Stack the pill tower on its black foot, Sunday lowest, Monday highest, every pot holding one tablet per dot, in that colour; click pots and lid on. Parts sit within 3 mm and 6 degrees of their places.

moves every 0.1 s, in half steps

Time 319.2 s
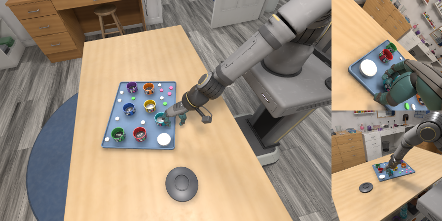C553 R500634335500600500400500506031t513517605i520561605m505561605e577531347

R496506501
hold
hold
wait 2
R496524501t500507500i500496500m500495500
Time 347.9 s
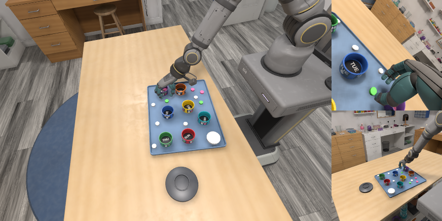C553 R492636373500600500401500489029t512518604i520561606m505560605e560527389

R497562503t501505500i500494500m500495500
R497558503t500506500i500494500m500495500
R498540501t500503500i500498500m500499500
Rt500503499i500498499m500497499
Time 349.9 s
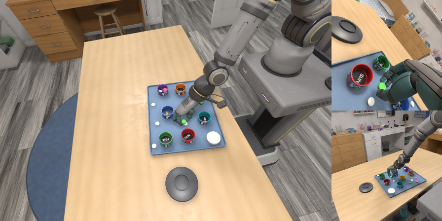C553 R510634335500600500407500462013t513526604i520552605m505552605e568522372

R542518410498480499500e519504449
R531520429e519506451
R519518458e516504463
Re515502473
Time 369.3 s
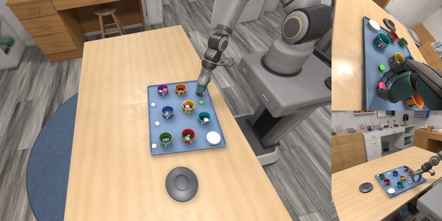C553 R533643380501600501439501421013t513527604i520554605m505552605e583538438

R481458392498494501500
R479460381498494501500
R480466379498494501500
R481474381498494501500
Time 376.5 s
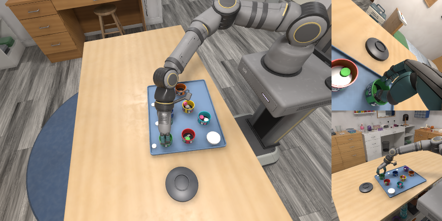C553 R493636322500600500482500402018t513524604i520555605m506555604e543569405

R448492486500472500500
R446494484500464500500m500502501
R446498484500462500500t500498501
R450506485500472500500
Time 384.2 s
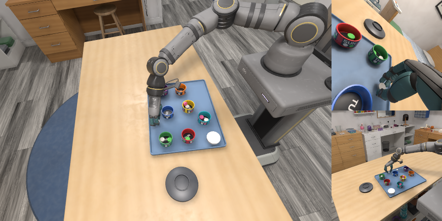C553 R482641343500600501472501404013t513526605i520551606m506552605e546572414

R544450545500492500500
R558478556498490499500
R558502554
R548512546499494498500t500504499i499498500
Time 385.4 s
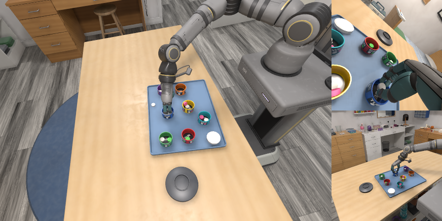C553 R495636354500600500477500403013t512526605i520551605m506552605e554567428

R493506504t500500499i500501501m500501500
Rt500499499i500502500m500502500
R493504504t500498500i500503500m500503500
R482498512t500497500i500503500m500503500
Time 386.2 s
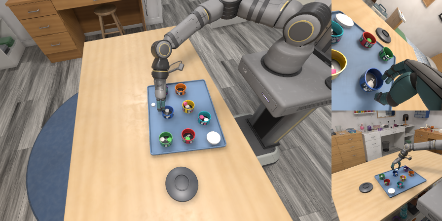C553 R489635359500600500482500402029t512518605i520561606m506561605e553570426

R426506555500468500500
R434508549
R446510540
R462508527
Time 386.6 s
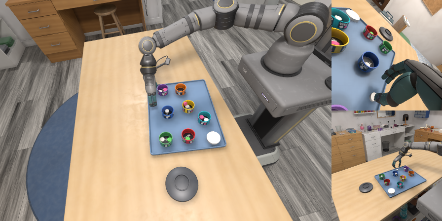C553 R478636367500600500496500400032t512517605i520562606m506562605e547576418

R475506516502498501500
hold
hold
R493504502500500500500
hold
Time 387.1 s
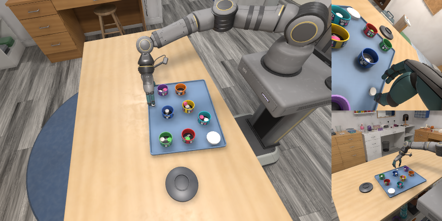C553 R477636368500600501497501400032t512517605i520562606m506562605e546576415

hold
R491526502t501504500i500496500m499497500
R489550503t501506500i500493500m499495500
R489562503502500501500m500495500
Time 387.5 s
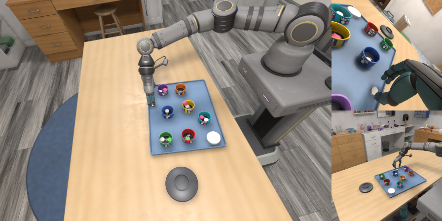C553 R477638368500600500496500400026t513520605i520559606m505559605e546578415

R489556503t500505500i500493500m500495500
R491540502t500504500m500495500
Rt500500499i500498500m500499500
Rt500503499i499497499m500498499
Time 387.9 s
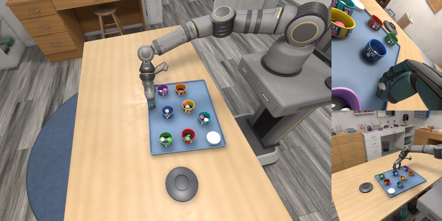C553 R476645368500600501497501400015t513525604i520552606m505554605e546581413

Rt500503499m500498499
hold
Ri500497500
hold
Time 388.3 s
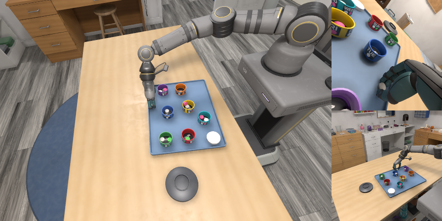C553 R477645368500600501497501400013t513526604i520551605m505552605e546581413

hold
R496486499i500498499e508484525
R504462493
R520440472500502500500
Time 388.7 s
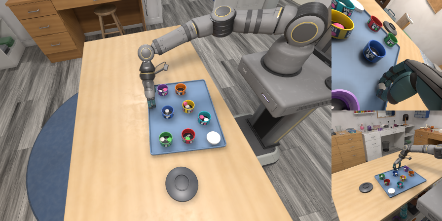C553 R477643368500600501496501400013t513526604i520551605m505552604e546580414

R537434452500508500500
R546448442498520499500
R551466441498534499500
R556484434498542499500
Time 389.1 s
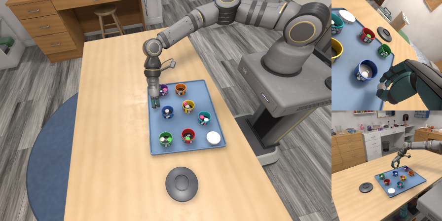C553 R483634360499600501488501401013t513526604i520551605m505552604e550571422

R563494424499546498500e528418526
R573502411498548499500
R578506407496548499500
R577508411496548499500
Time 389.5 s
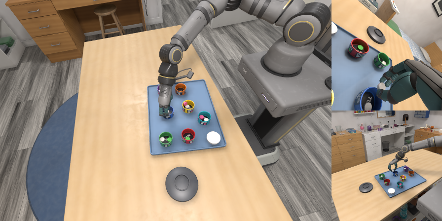C553 R494633347499600502463501407013t513526604i520551605m505552604e552559423

R570510421496548499500
R561510431496542499500
R553508439496536499500
R543504445496526499500
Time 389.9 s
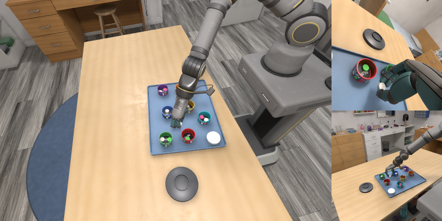C553 R505635336500600502444501417013t513526604i520551605m505552604e554537403

R531502452
R517500467498508501500
Rt501503500
hold
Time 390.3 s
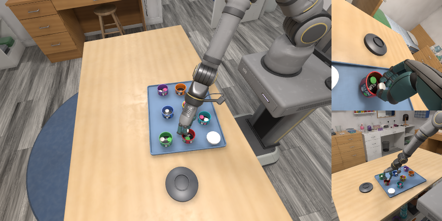C553 R511636328500600500437500423013t513526604i520551605m505552604e558528385

hold
hold
Ri499497499m500499500
hold
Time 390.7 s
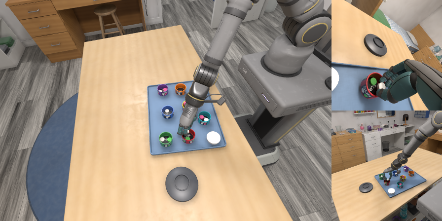C553 R511636328499600500436500423012t513526604i520551605m505552604e559528384

hold
hold
R495502503
hold
hold
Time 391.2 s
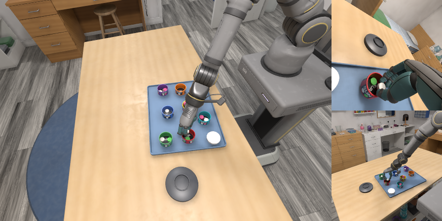C553 R511636328499600500436500423012t513526604i520551605m505552605e559528384

R495500503
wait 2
R495502505t501502500i500499500
Rt500501500i500499500
Rt500499500i500501500m500501500
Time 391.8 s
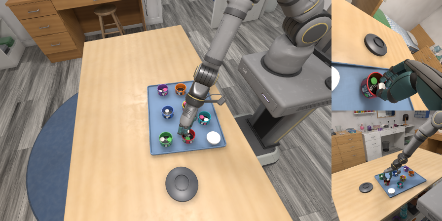C553 R511636328499600500436500423013t513526605i520551605m505552605e559528384

Rt500498500i500502500m500502500
R496498501500502500500t500497500i500503500m500503500
R498496499500504500500t500497500i500504500m500504500
R499496498501508498500t500492500i500509500m500509501
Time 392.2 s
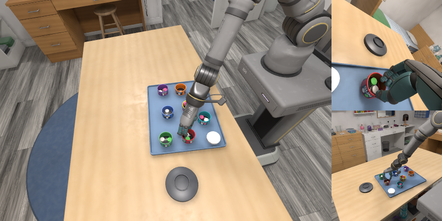C553 R512636328499600500435500424020t513522605i520555605m505555605e559528382

R498498499501514498500t500487500i500514500m500514501
R499500498501518498500t500484500i500517500m500517501
R497498497500522500500t500484500i500517500m500516500
R497496495500522500500i500511500
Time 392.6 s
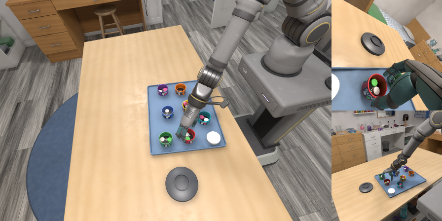C553 R512636328500600500429500429052t513507605i520572606m505572606e562526376

R497496497500522500500
R496498499500520500500
R496500499500518500500
R496498499500514500500
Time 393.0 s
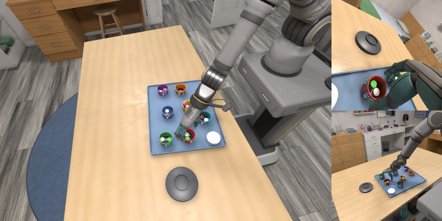C553 R512635327500600500422500438063t513501605i520577606m505577605e566525370

R497498497500510500500
hold
hold
hold
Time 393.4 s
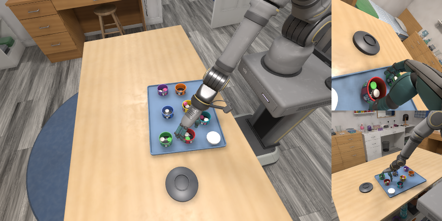C553 R512635326500600500419500441063t513501605i520577606m505577605e568524367

hold
R498520501t500501500i500498500m500497500
R498534501t500504500i500496500m500495500
R496542501m500495500
R496538501i500496500m500495500
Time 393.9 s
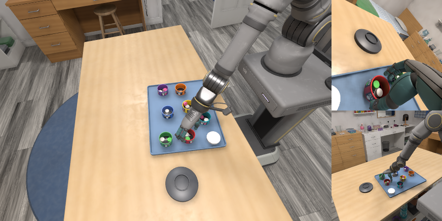C553 R513638326500600500419500441057t513504605i520574606m505573605e567526365

R495526503t500503500i500496500m500495500
R497516503t500503500i500496500m500495500
Rt500503500i500496500m500495500
Rt500503500i500495500m500495500
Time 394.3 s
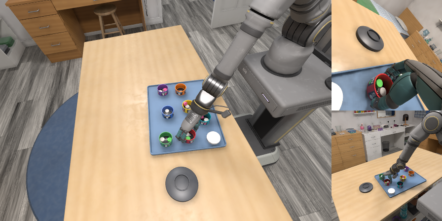C553 R513641326500600500419500441050t513506605i520570606m505568605e566528363

R496504501499500498500t500499500m500500499
Ri500495500m500501500
Rt500506499i500498499m500496499
Rt501520498i499493499m500490498
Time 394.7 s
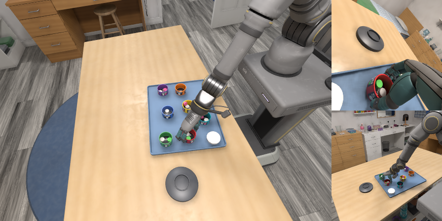C553 R513641326500600500419500441048t513506605i520566606m505567605e565528364

R495502503500500500500t502532494i498487498m500485496
R495502503t502533492i498485497m500484495
Rt502534492i498482497m499482495
hold
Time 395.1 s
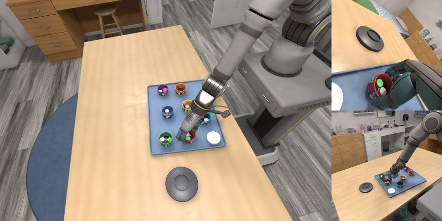C553 R513641326500600500419500441044t513509604i520566605m505566605e565528363

R496500499
R493488486t503534491i499483496
R488474466
R480468433
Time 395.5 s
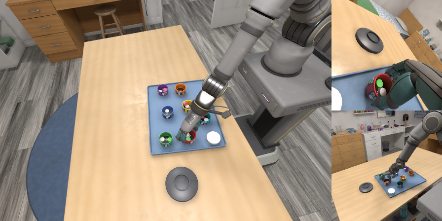C553 R512640325500600500419500441044t513509605i520566605m504565605e566528363

R474470402500498500500
R470478378
R468484368500496500500
R469488366500496500500
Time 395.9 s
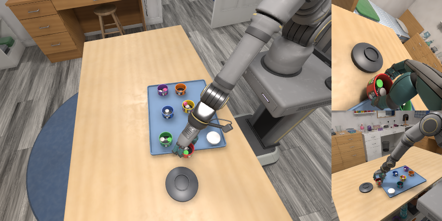C553 R508635307500600500420500441044t513509605i520566605m504565605e567531358

R470492368500496500500
R473496388
R480498412
R485500446
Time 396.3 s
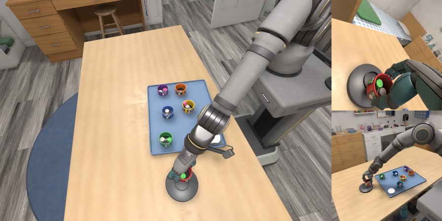C553 R505634290500600500420501439044t513509605i520566605m504565605e566539350

hold
Rt501534491
hold
hold
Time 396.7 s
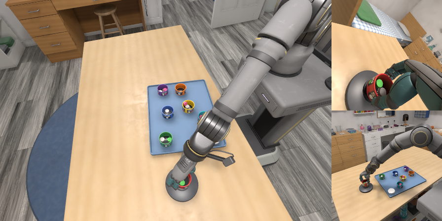C553 R504634285500600500421500439044t513509605i520566605m504565605e565540348

hold
R494506498t504544485i498478495m500478492
R493510496t504546483i498476494m500477491
R493520496
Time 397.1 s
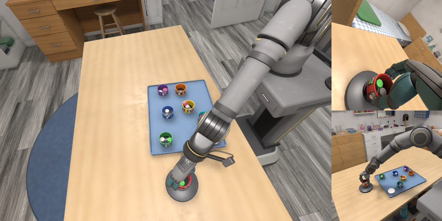C553 R504634284500600500421500439043t512509605i521565605m504565605e565541348

R494528498t505546482i497476493m500476491
R496542501501498498500
R497548503
R497540503
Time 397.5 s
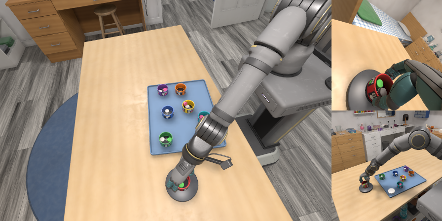C553 R503637284500600500421500439043t511509604i520565605m504565605e564544347

R499538504
hold
hold
hold
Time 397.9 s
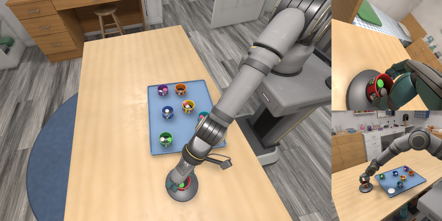C553 R503638283500600499421499439043t511508604i520564605m504563604e564545347

R500538506
R502542509
hold
hold
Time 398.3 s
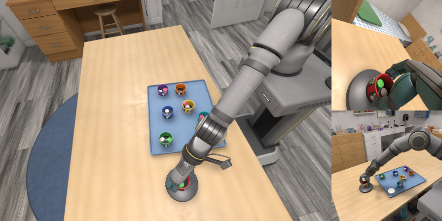C553 R503638284499600499421499439043t511508604i520564605m504563604e564545347

hold
R500518506t506545485i498480495m500480494
R498500506t505538490i499484497m501484496
R498496506t504533493i499486498m501486497
R498498506501500498500t503529495i499488498m501487497
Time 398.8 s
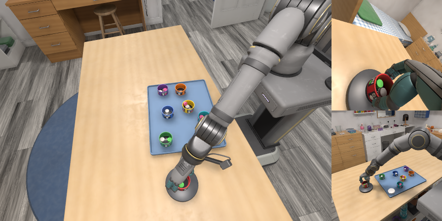C553 R503638284500600500421500439044t512508604i520565605m505564605e564544347

Rt502526496i499488498m500488497
R499500504t502523496i499489498m500489497
Rt502522497
Rt502521497i498490498
Rt501515498i499492499m500492498
R498504501t500505500i500497500m500497500
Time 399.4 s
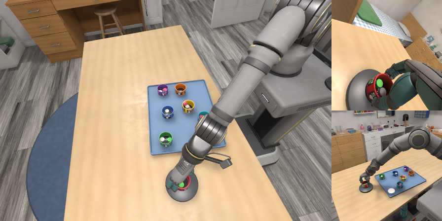C553 R503638284500600499421500439044t512508604i520566605m505565605e564543347

Rt500499500i501500500m500501500
Rt500499500i500501500
R497502503t500499500i500502500m500502500
R496482509t500498500i500502500m500502500
R496462522500502500500t500495500i500505500m500506500
R499456560500504500500t501493500i499511500m500511500
